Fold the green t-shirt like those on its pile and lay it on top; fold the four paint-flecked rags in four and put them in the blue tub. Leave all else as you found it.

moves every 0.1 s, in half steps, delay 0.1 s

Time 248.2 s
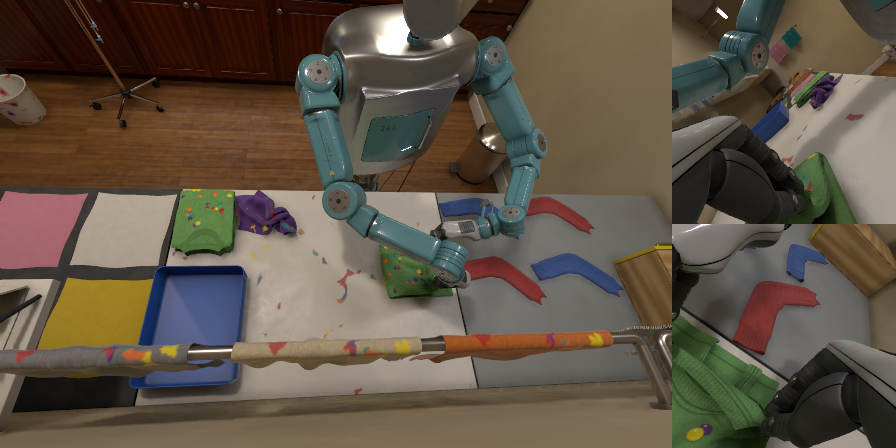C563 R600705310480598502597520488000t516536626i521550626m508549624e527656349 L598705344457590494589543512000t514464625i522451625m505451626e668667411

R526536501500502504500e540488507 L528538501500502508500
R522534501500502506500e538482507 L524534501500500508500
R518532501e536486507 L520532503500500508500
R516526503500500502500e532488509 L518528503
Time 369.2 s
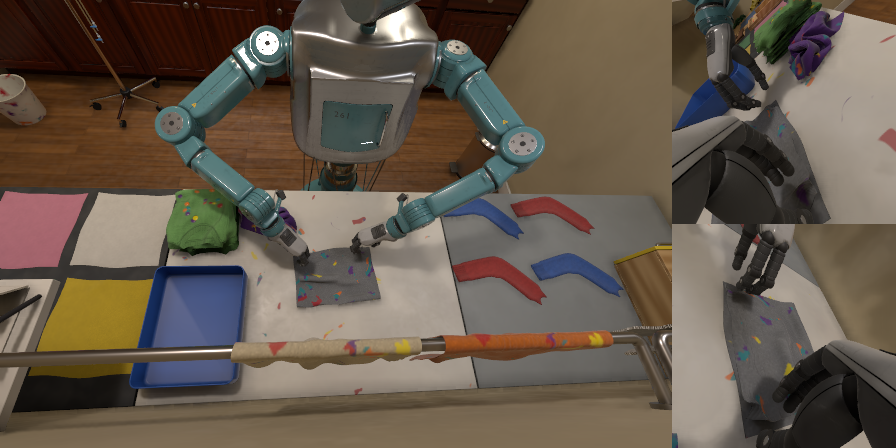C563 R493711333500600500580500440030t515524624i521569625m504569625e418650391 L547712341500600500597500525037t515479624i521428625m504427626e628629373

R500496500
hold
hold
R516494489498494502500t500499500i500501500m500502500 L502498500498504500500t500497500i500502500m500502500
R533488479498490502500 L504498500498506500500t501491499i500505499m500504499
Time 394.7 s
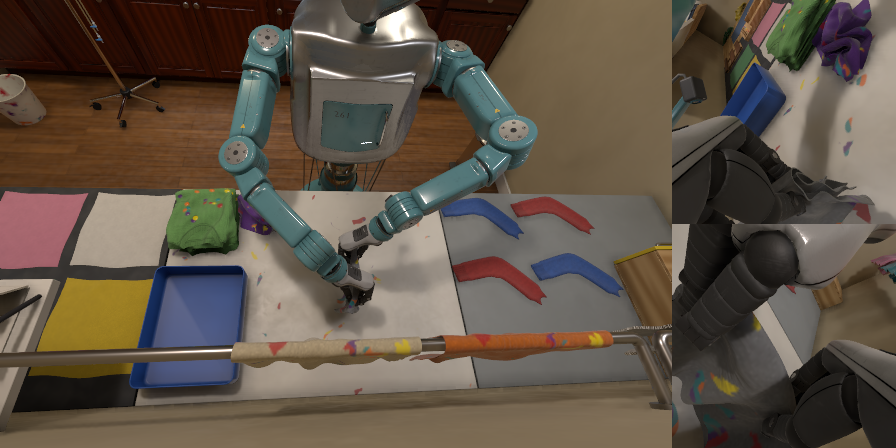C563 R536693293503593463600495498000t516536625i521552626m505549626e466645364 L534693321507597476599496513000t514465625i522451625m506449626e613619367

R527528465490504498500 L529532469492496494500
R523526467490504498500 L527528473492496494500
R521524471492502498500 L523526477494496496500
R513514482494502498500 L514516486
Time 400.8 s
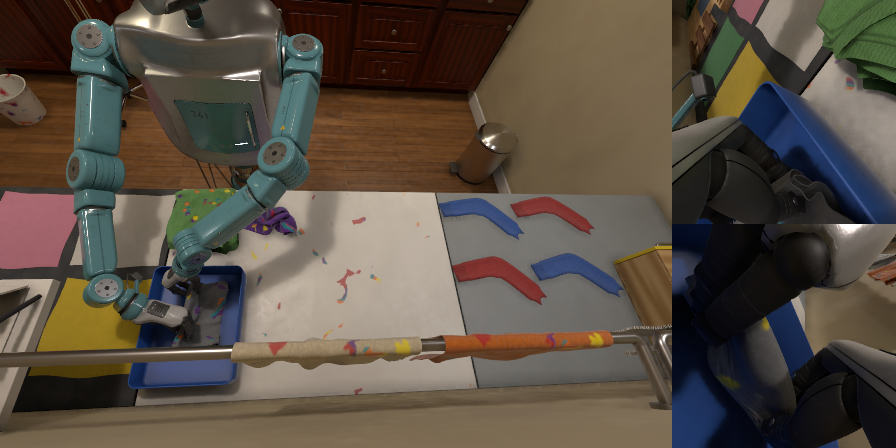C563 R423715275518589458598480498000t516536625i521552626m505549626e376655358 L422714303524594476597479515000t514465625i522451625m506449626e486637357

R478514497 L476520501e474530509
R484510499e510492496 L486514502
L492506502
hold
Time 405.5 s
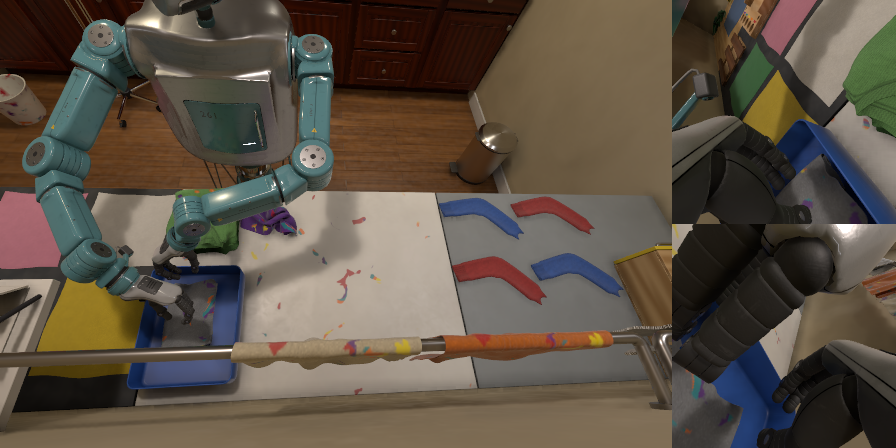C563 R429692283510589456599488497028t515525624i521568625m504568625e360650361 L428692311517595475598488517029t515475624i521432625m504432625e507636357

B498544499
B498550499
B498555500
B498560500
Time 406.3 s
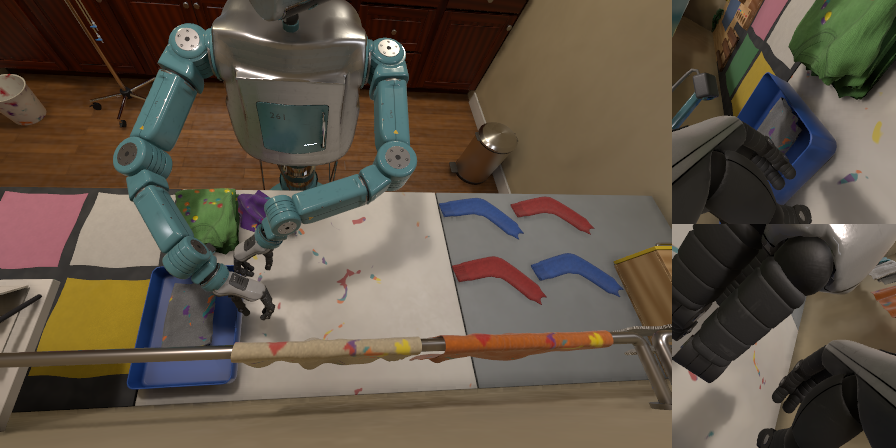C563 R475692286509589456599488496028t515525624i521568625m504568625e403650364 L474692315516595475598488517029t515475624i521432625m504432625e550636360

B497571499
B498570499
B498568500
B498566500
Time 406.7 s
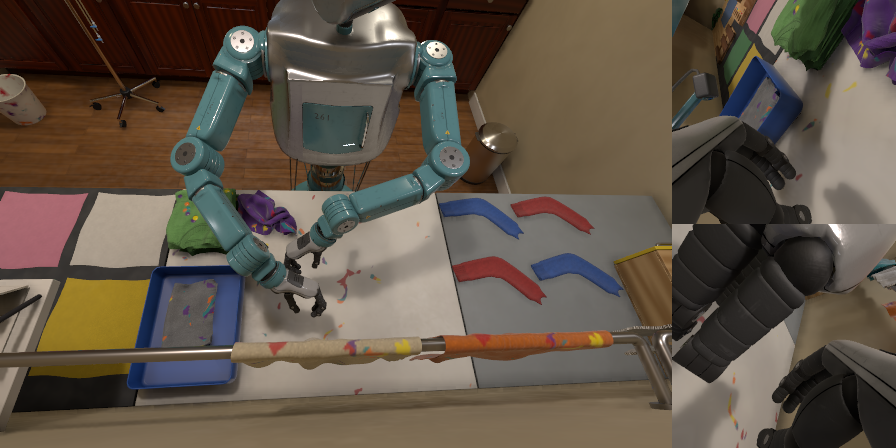C563 R510692288509589456599488496028t515525624i521568625m504568625e442650367 L509692317516595475598488517029t515475624i521432625m504432625e589636363

B498563499
B498559499
B498554500
B498548500
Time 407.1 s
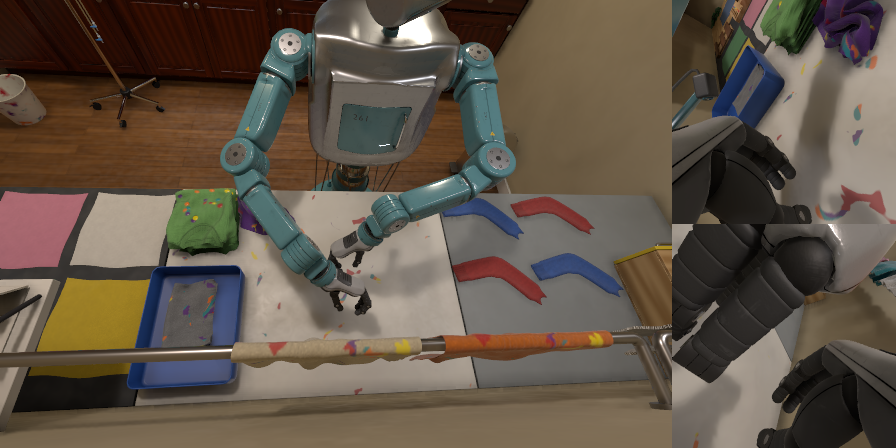C563 R536692290509589456599488496028t515525624i521568625m504568625e468650369 L535692319516595475598488516029t515475624i521432625m504432625e615636364

B498543500
B499536499
B499529499
R498502500 B499522500
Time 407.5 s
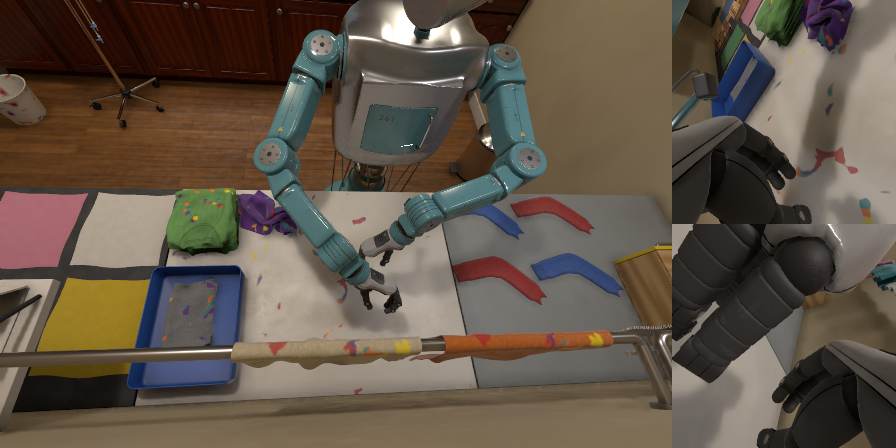C563 R551692291509589455599488496028t515525624i521568625m504568625e481650370 L550692320516595475598488516029t515475624i521432625m504432625e628636365

B499514500
B500506500
hold
hold
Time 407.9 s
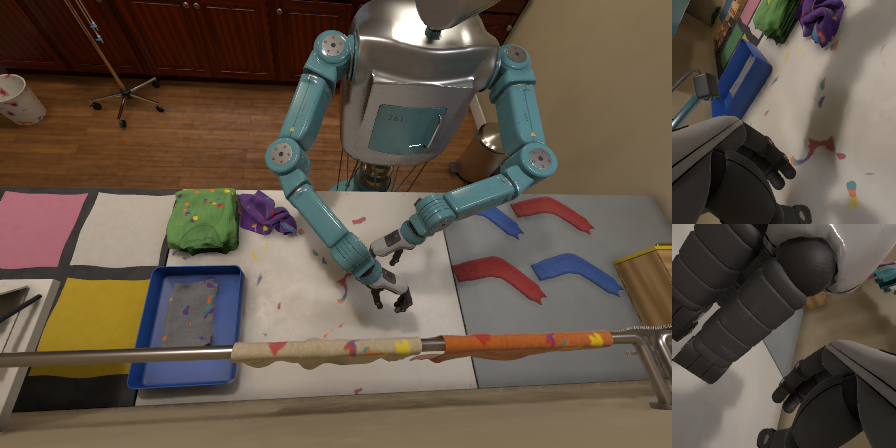C563 R556692292509589456599488496028t515525624i521568625m504568625e488650370 L555692320516595475598488516029t515475624i521432625m504432625e635636365

hold
hold
hold
hold
R498492504506510502500t500495500i500505500m500505500 L514492500502490504500t500505500i500495500m500495500
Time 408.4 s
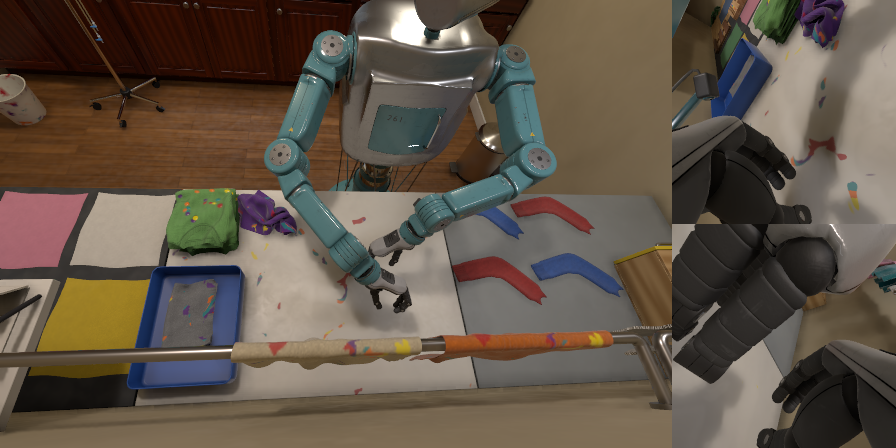C563 R556692292509589456599488496028t515525624i521568625m504568625e488650370 L555692320516595475598488516029t515475624i521432625m504432625e635636365

R496484508512520504500t500494500i500506500m500506500 L530486499506478506500i500494500m500494500
R494480510516526505500 L540480497506472508500t500505500
R494480510516528503500 L538480497508472508500
R494480510516528503500 L538480497508472508500
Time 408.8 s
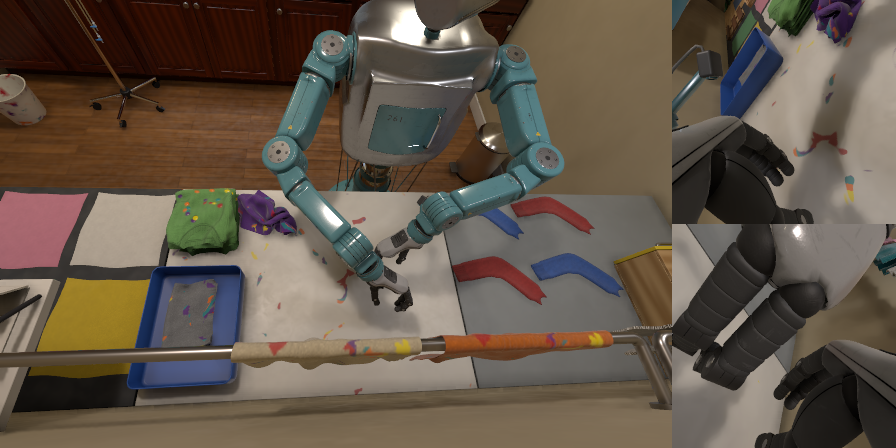C563 R555689293501593463598491481039t515520624i521574625m504574625e486646369 L561689320515597480595492530039t515480624i521426625m504426625e642635366

R494478510518528503500 L538480497508470510500
R494478510518528501500 L540478497506470510500
R494476508518530499500 L540478495506470510500
R494476508518530497500 L540478495508470510500
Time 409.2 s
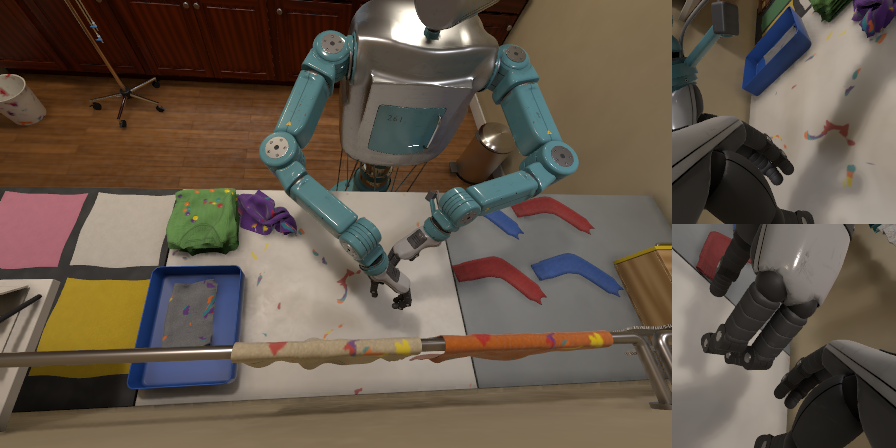C563 R553685296494597475592496461040t515520624i521574625m504574625e485642368 L569685320511599488587496550040t515481624i521426625m504426625e651634367

R494474506516530495500 L540476495508470510500
R494474506516530495500 L540476495508468510500e536488509
R492474504516532493500 L538474493508468510500
R494474502516532491500 L538474493508470510500
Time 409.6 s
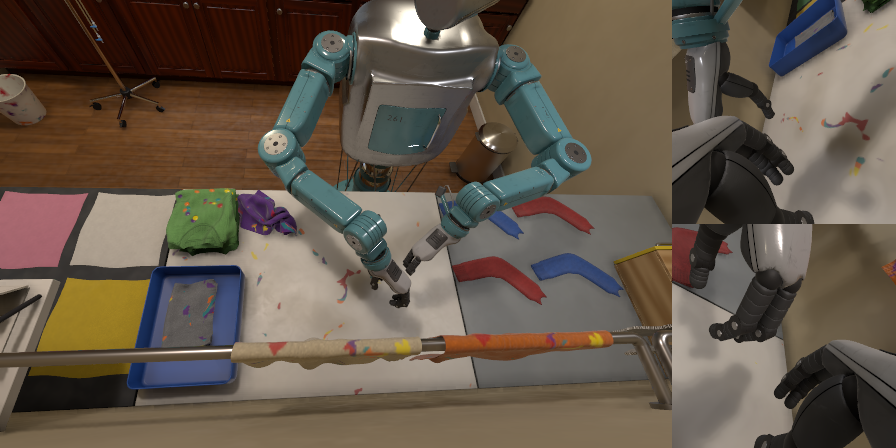C563 R552680298493599488581499441040t515520624i521574625m504574625e485639368 L577680319506600495573499568040t515481624i521426625m504426625e658632369

R494474500516532489500 L538474493508470510500
R494472498514532488500e496482500 L540472493510468512500
R494470498512532486500 L542472491510466512500
R494468498511532484500 L542470491508468514500
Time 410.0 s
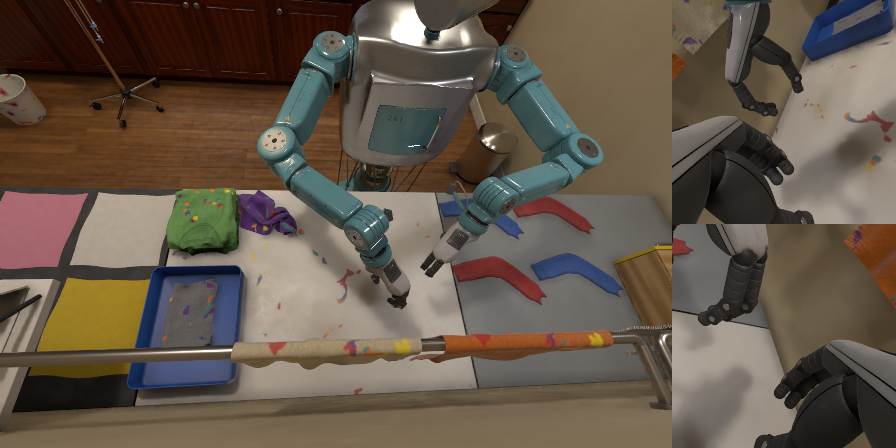C563 R551674298500600500565500424040t515520624i521574625m504574625e485636367 L585674318497600502556500583040t515481624i521426625m504426625e665631372

R492468498511534484500 L544470489508468514500
R492466498511534484500 L547468486508466514500
R494466500509532482500 L547468484507466516500
R494466500509532482500 L545468483505468518500
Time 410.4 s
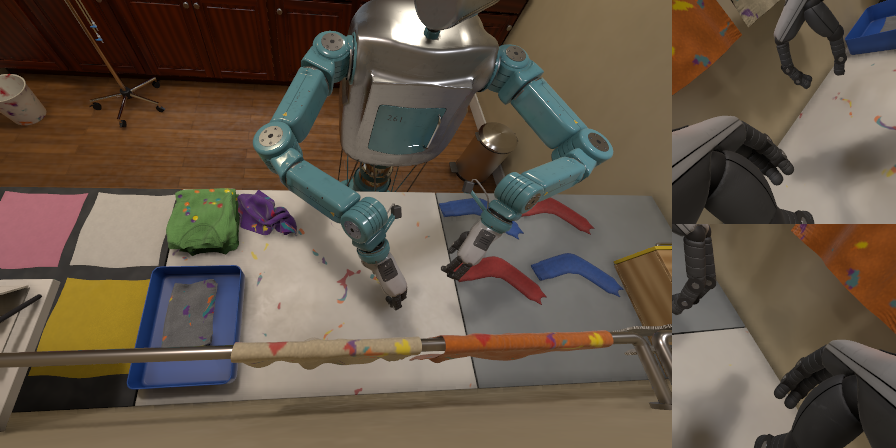C563 R550667298513599506544500410040t515520624i521574625m504574625e483634368 L594667315486599505534500594040t515481624i521426625m504426625e671630375

R494466500507532482500 L543468483505468518500
R494464500505532482500 L541466483503468518500
R494464502505534480500 L539466481503466518500e525488517
R494464502505534480500 L535466481501466518500
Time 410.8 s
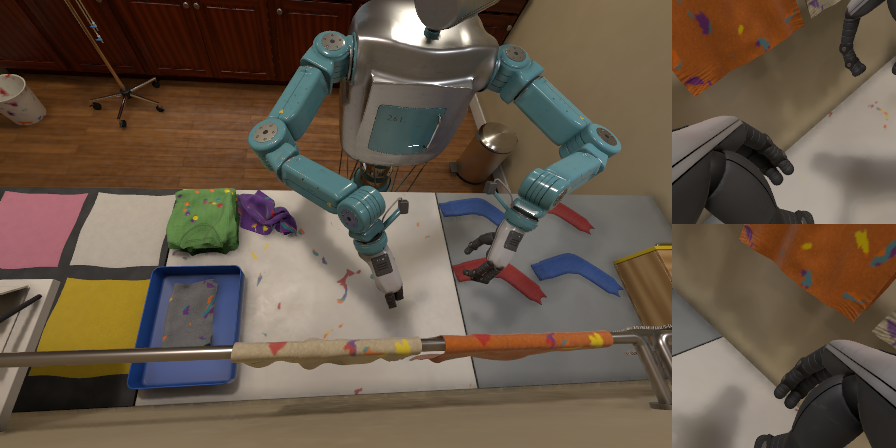C563 R549659298527596506522500402040t515520624i521574625m504574625e480633369 L602660312471596503512500599040t515481624i521426625m504426625e677629379

R494466502503532480500 L533468479499468520500
R496466502501532480500e484492507 L527470481499468520500
R496468502501532480500 L521470481497468520500
R496470500499532480500 L513468480495470518500
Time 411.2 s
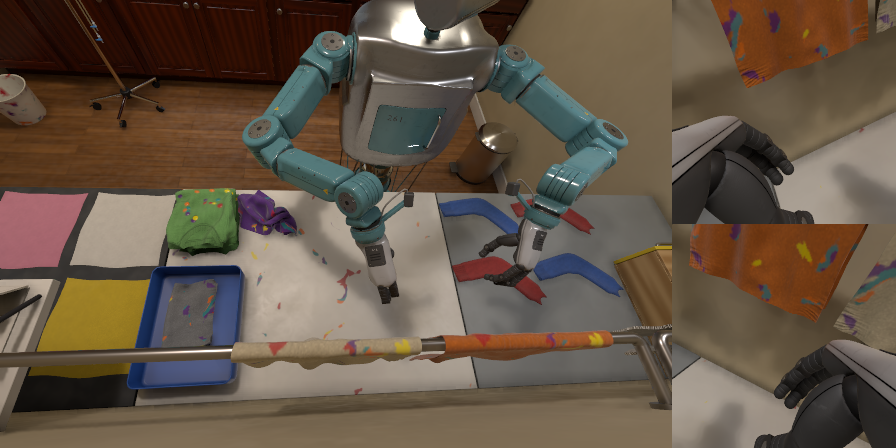C563 R548652298542591499498500400040t515520624i521574625m504574625e477632370 L608653307458591495488500599040t515481624i521426625m504426625e680628381

R498470500499530480500 L509472478495470518500
R498472498497530480500 L507472478495470520500
R498470494495530480500 L507472478493470520500
R500472492495530480500 L507472478491472518500
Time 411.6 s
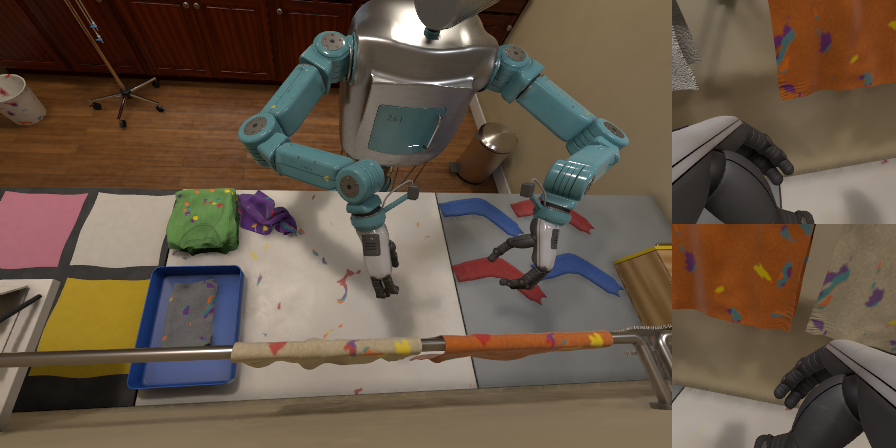C563 R548645297553584487476500403040t515520624i521574625m504574625e475633371 L610647302448584482466500594040t515481624i521426625m504426625e679628381

R500472490495530482500 L505474476491472518500
R500474486493530482500 L503476474491472516500
R501474484491530482500 L503476474489472516500
R501476484491528484500 L503474474489472516500e488496492
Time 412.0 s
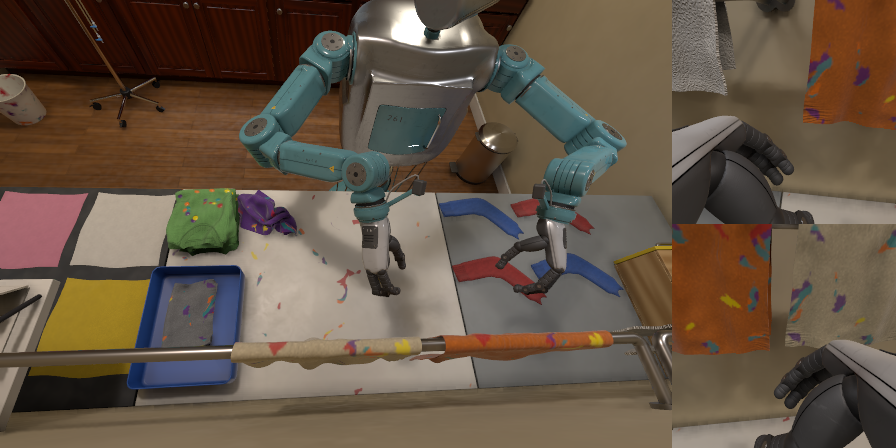C563 R548639294559575470455500410040t515520624i521574625m504574625e477634371 L610641296444575466448500585040t515481624i521426625m504426625e677629379

R501474484491528484500 L503476474489474516500
R501476482491528484500 L503476472487474516500
R501478480488528486500e518498491 L503478472486474514500
R503478480488526488500 L501478472486476514500
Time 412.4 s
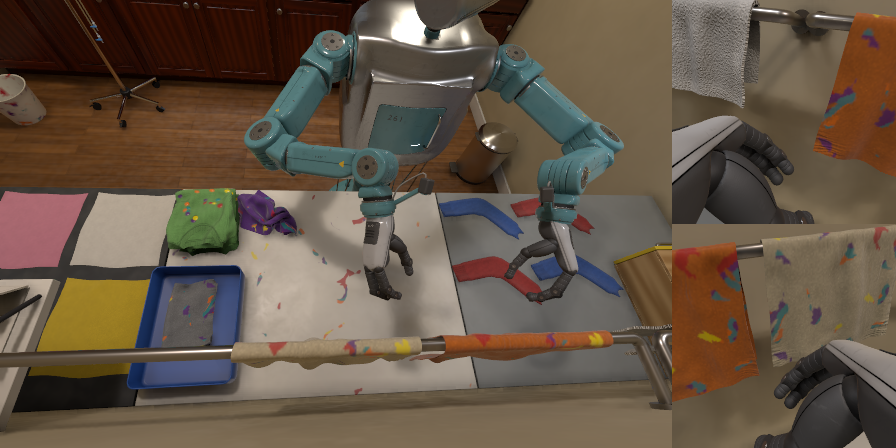C563 R549634290560565453438501421040t515520624i521574625m504574625e481634369 L611636290444565449432500574040t515481624i521426625m504426625e674629377

R503478482488524488500 L501480474488478512500
R502488490492514492500 L499488484492486508500
R500496496 L500496494
hold
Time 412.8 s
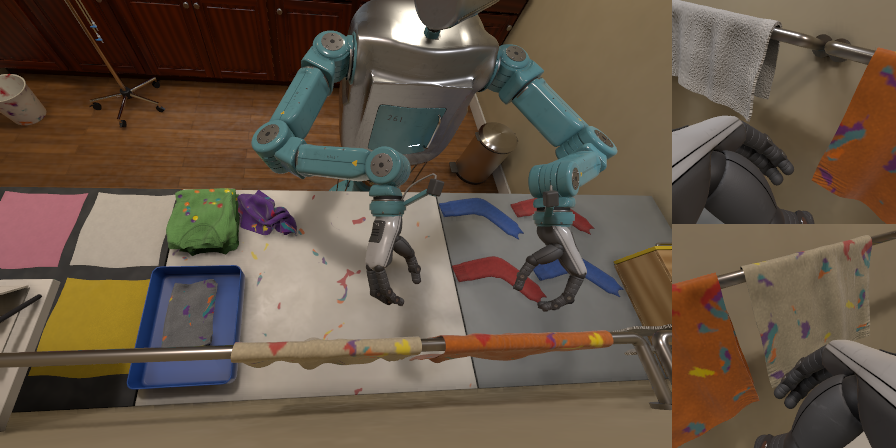C563 R549630287557557441428500430040t515520624i521574625m504574625e483634368 L611632285447557437424500564040t515481624i521426625m504426625e671629375

hold
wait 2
R498502500
hold
hold
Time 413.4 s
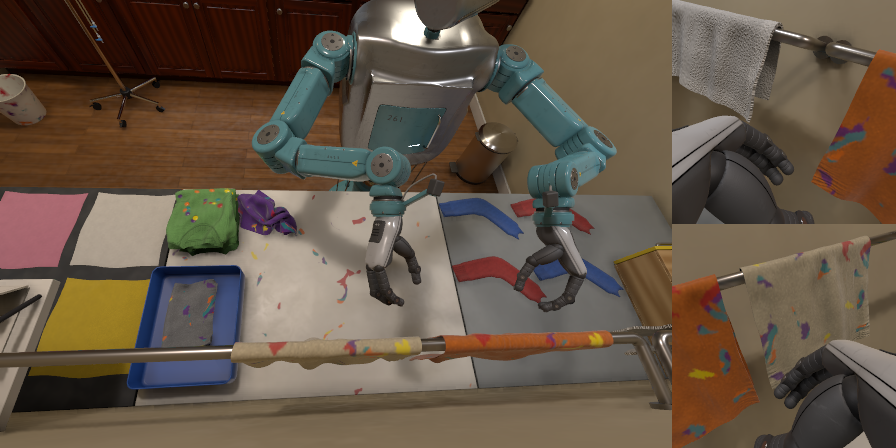C563 R549630287557557441428500430040t515520624i521574625m504574625e483634368 L611632285447557437424500564040t515481624i521426625m504426625e671629375

hold
R496500486 L500500492
R493500474 L503500482
R493502468 L503500478
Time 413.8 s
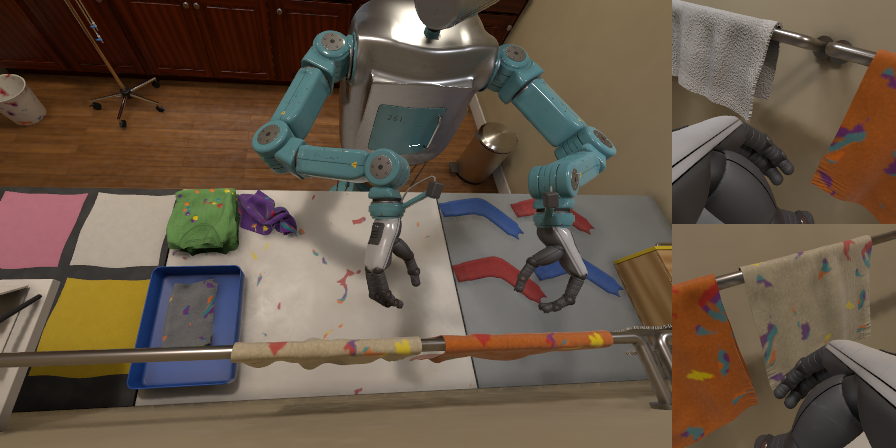C563 R548630284557557441428500430040t515520624i521574625m504574625e484634367 L612632284447557437423500564040t515481624i521426625m504426625e670629375

R493504468 L503502478
R495506468 L503502476
R497508466 L501502476
R499510466 L501500476
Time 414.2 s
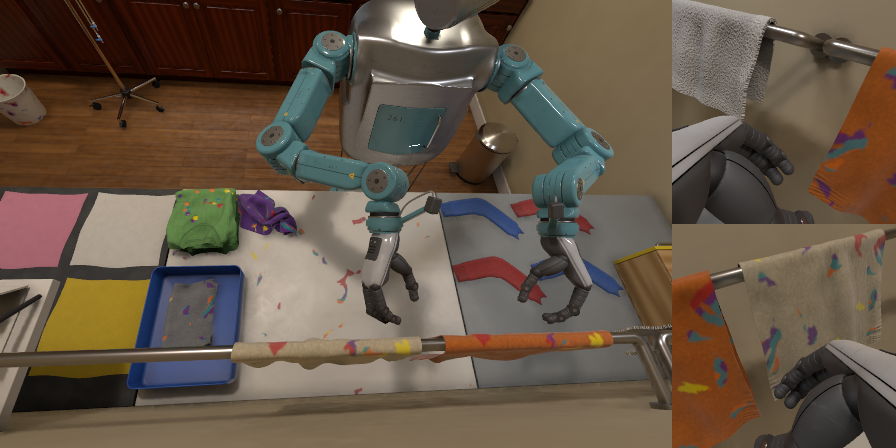C563 R547631277557557442428500430040t515520624i521574625m504574625e487634366 L612632279447557437424500565040t515481624i521426625m504426625e668629373

R499512468 L501502476
R499512472 L501502476e486492492
R503514474e514496494 L499506476e486492492
R509516476e518496493 L491510476
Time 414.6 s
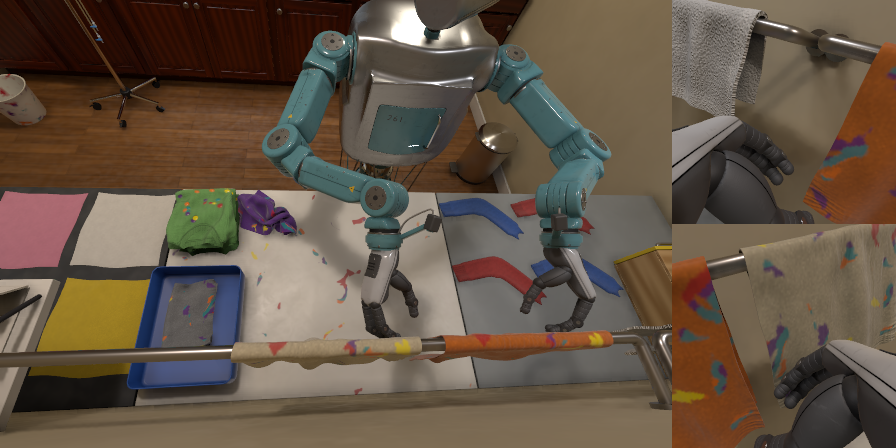C563 R547633271557557442428500430040t515520624i521574625m504574625e489634365 L612633274447557437424500564040t515481624i521426625m504426625e665629372

R517518479e524500493 L485518477
R521520481e526504493 L483520479
R521520483 L483520481
R517518485 L485518481
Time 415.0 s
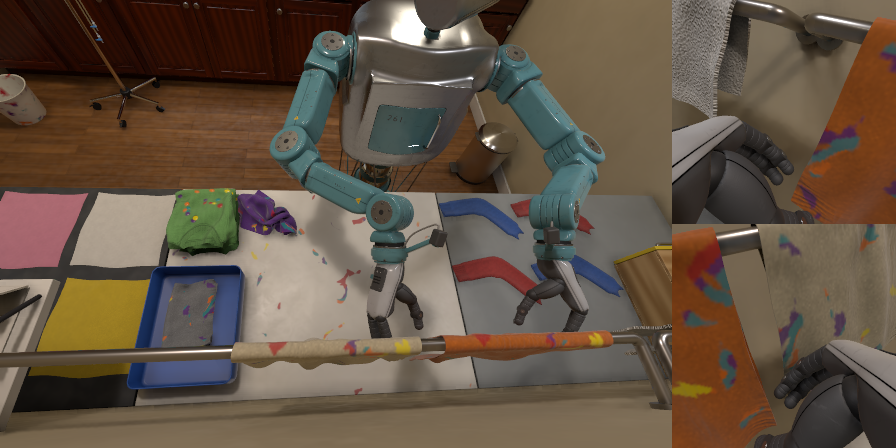C563 R551638266557558442428500430040t515520624i521574625m504574625e495634364 L609637269447557438424500565040t515481624i521426625m504426625e660629370

R514514486 L484514485
R508508492 L490508492
hold
hold
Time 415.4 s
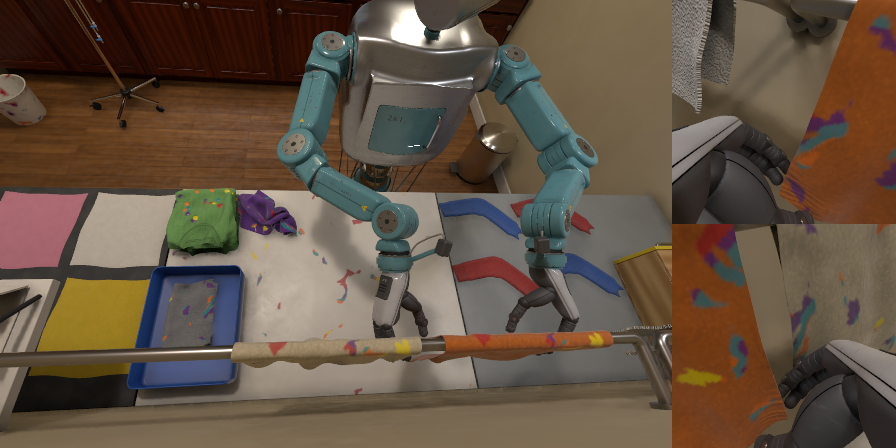C563 R553640265557557441428500430040t515520624i521574625m504574625e498634363 L607639267447557437424500565040t515481624i521426625m504426625e657630369

R500500500
hold
Rt500505500i500496500m500495500 Lt500495500i500504500m500505500
hold
Rt500505500i500496500m500495500 Lt500495500i500504500m500505500
Rt500504500i500496500m500495500 Lt500496500i500504500m500506500
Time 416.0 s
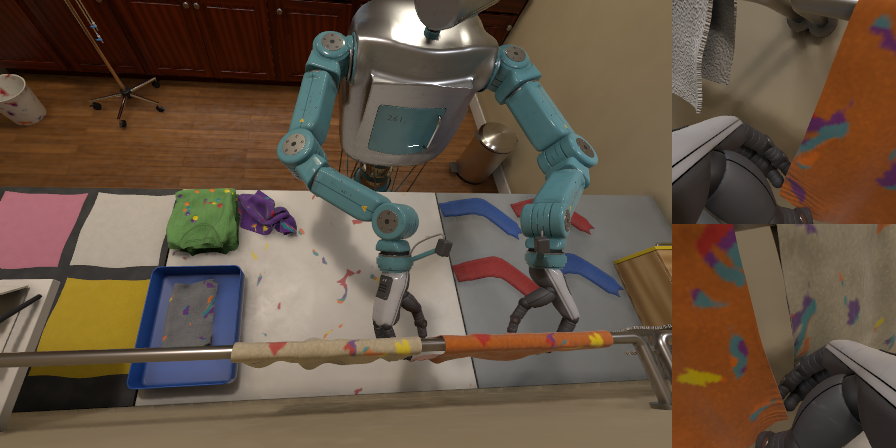C563 R553640265557557441428500430031t515524624i521571625m504570625e498635363 L607639267447557437424500564031t515476624i521430625m504431625e657630369

Rt500504500i500496500m500495500 Lt500496500i500504500m500505500
Ri500496500m500495500 Li500504500m500506500
Rt500504500i500496500m500495500 Lt500496500i500504500m500506500
Rt500504500i500496500m500495500 Lt500496500i500504500m500506500
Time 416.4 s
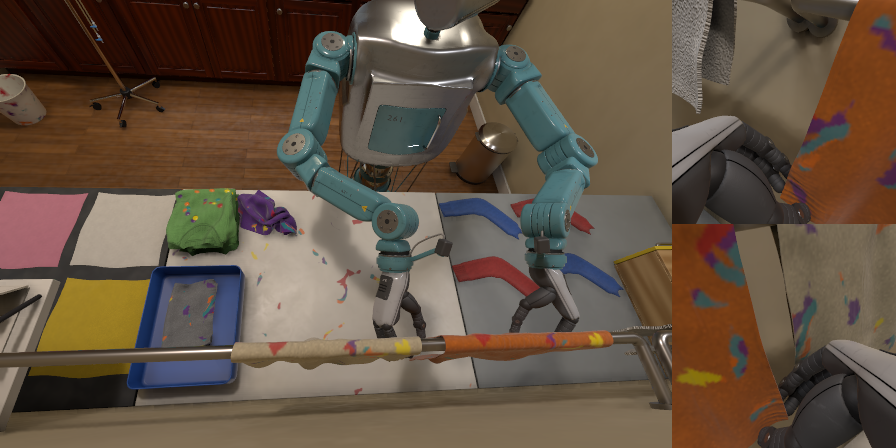C563 R553640265557557441428500430023t515527624i521566625m504564625e498635363 L607639267447557437424500564023t515473624i521434625m504436626e657630369

Rt500504500i500496500m500495500 Lt500496500i500504500m500506500
Rt500504500i500496500m500495500 Lt500496500i500504500m500506500
Rt500504500i500496500m500495500 Lt500496500i500504500m500506500
Rt500504500i500496500m500495500 Lt500496500i500505500m500506499
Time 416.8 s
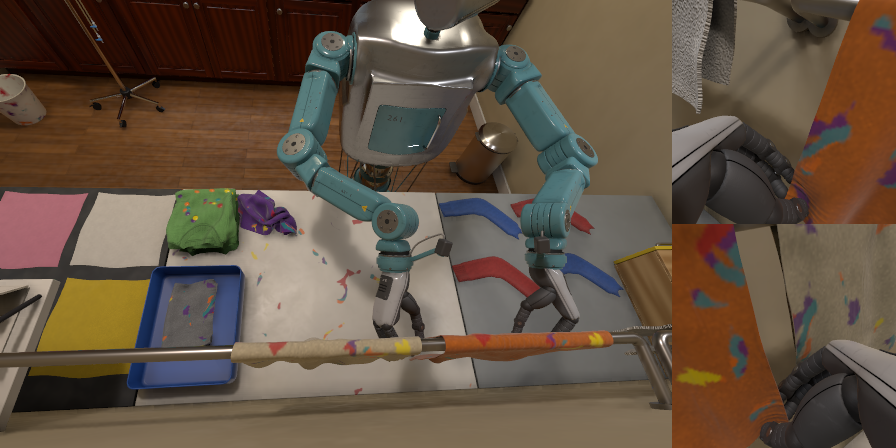C563 R553640265557557441428500430012t515533624i521561625m504558626e498635363 L607639267447557437424500564011t515468624i521439625m504445626e657630369

Rt500504500i500495500m500494500 Lt500496500i500505500m500506499
Rt500504500i500495500m500494500 Lt500496500i500505500m500506500
Rt500504500i500495500m500494500 Lt500496500i500505500
Rt500504500i500495500m500494499 Lt500496500i500505500m500503500
